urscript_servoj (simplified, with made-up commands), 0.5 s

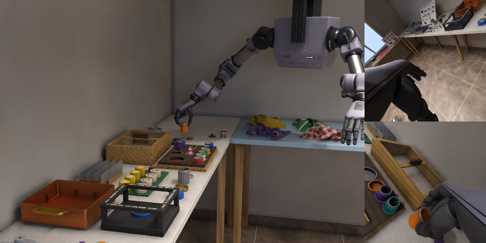R joints -32 52 113 5 -62 80, 342 -529 132, 0 0 -100, 69 -72 1, 31, tips 15 23 125, 22 69 125, 5 69 126, -12 41 57, -27 39 53. L joints 25 25 92 25 -80 1, 592 424 246, 0 0 -100, -100 0 0, 96, tips 15 12 123, 26 -105 124, 5 -106 125, -16 -106 122, -40 -102 103. Torso joints 612. Base. Camera 2218 862 628, -78 -59 -20, -60 80 0
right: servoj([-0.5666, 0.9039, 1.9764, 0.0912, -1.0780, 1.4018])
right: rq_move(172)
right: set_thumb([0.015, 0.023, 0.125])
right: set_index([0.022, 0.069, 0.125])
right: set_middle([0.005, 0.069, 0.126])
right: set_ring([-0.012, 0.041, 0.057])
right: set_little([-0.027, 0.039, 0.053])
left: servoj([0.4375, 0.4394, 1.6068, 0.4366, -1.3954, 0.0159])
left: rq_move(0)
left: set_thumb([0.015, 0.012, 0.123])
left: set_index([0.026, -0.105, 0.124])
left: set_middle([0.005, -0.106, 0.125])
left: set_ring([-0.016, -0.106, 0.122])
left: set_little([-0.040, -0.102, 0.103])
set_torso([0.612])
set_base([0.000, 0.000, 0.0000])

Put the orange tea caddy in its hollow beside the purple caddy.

right: servoj([-0.0869, 0.5156, 1.8320, 0.0382, -1.2751, 0.8661])
right: rq_move(212)
right: set_thumb([0.016, 0.034, 0.123])
right: set_index([0.023, 0.064, 0.125])
right: set_middle([0.005, 0.063, 0.124])
right: set_ring([-0.012, 0.042, 0.056])
right: set_little([-0.027, 0.040, 0.051])
set_base([0.000, 0.000, -0.0001])
